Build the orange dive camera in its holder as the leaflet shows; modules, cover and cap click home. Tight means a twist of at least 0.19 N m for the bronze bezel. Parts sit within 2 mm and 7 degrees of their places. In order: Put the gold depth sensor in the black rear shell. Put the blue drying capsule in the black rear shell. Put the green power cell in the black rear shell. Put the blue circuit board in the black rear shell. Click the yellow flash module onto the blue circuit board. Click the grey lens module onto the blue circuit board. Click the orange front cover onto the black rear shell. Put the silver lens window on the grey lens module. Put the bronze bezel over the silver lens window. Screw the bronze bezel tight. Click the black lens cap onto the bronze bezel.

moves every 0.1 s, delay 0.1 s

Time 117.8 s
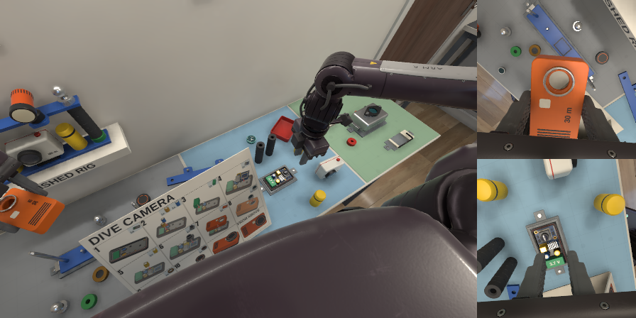C557 R550643343500600500532500405026e611551308 L411596284501600499528500596057e384515216

hold
hold
L500499499
hold
B499495501
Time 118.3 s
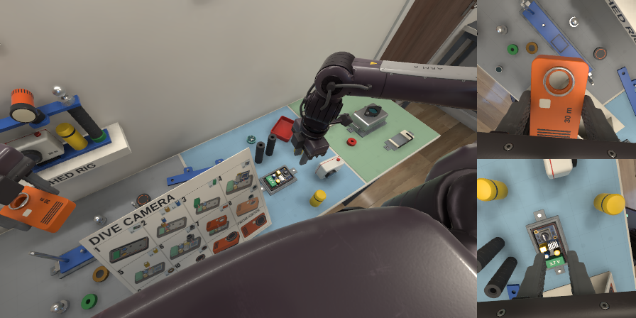C557 R551643343500600500532500405026e611551308 L413596285501600500528500596057e385515217

B497487504
B494477507
B492468509
B491459510
B489453512
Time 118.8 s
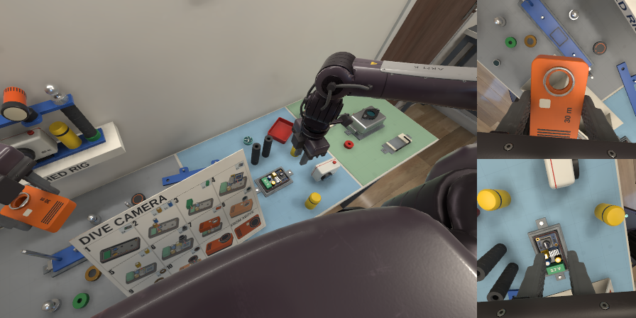C557 R551642343500600500532500405026e615551309 L414597285501600500528500596057e389515218

B488448514
L500500499 B487444515
B487442516
B487442516
B487443515
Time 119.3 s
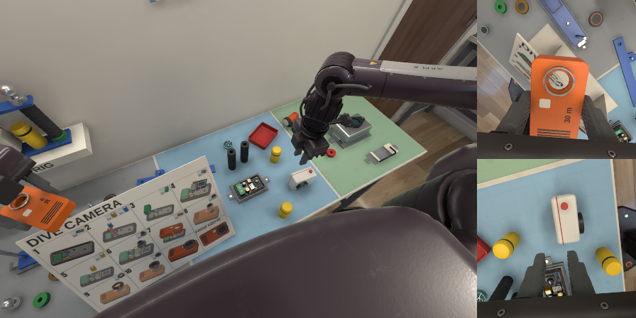C557 R550643343500600500532500405026e614551310 L413596285501600500528500596057e388515217

B487445515
B488449514
B489454512
B491461510
B493469509
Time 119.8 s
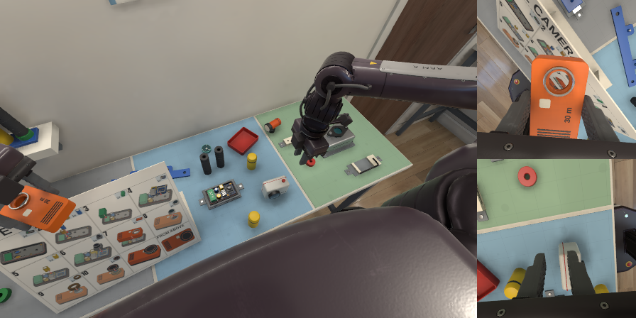C557 R550643343500600500532500405026e612551309 L412596285500600500529500596057e386515216

B495478506
B497487504
hold
hold
hold
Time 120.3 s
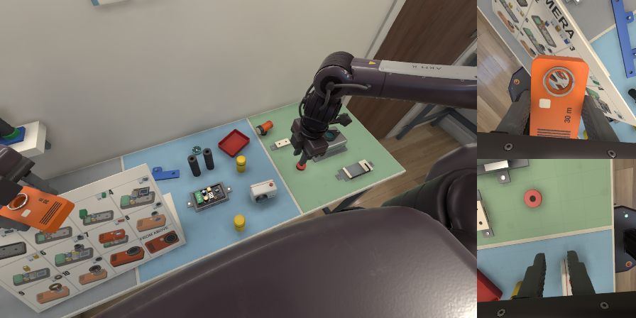C557 R550643343500600500532500405026e610551308 L412596285500600500528500596057e384515216

hold
hold
R502500499 L513500502500506500500
L525502507500514500500
L537505512500523500500
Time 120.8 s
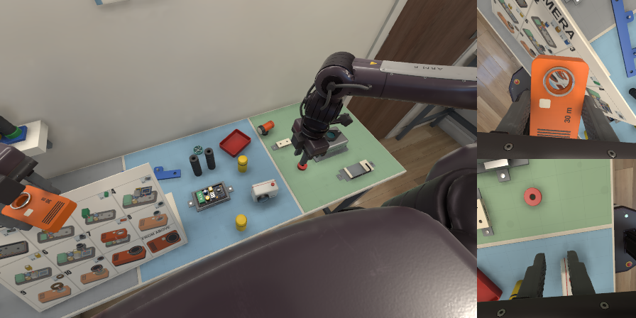C557 R550643343500600500532500405026e611551309 L418597287501600500538500592057e386514221

L548508516500530500500e517485540
L555511519500534500500e524485548
L559513520500537499500e528489551
L559517521500538499500e532494553
L557520522501538499500e537499553
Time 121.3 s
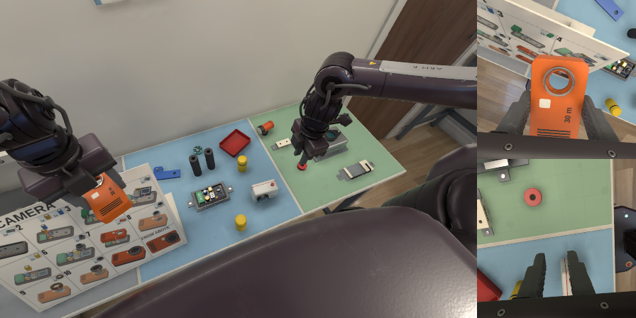C557 R550643343500600500532500405026e611551308 L444603296500600498582501557057e400507246

L554525523501537499500e541504551
L549530524501537499500
L540537524501538499500
L531543523501538499500
L521549522501538500500
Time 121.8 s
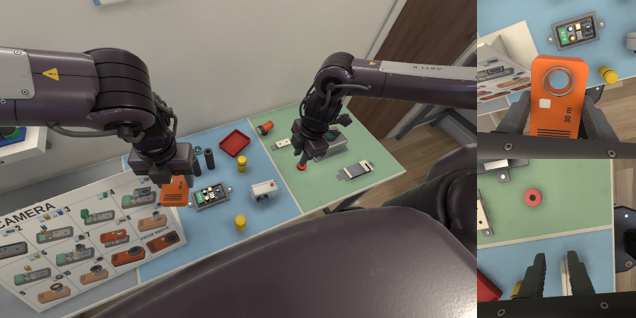C557 R550643342500600500532500405026e611551308 L470620309500600498599500488057e421513271

L513553520501539500500e535525528
L506555519501539499500e528531524
L500556519502538499500e515543521
L496555517501535499500e506552518
L493550515501531500500e502551513
